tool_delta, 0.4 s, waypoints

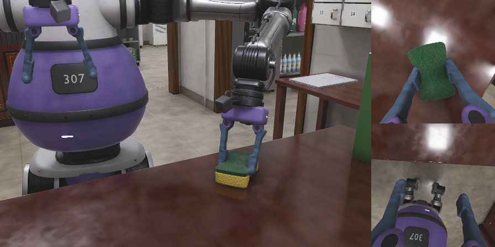R -233 135 640, 0 100 0, -97 0 -24, 100. L 101 325 641, -16 93 -34, -90 0 44, 42. Camera 350, 0 34 94, 100 1 0

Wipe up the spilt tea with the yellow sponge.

R500500500 L498503501499500500540
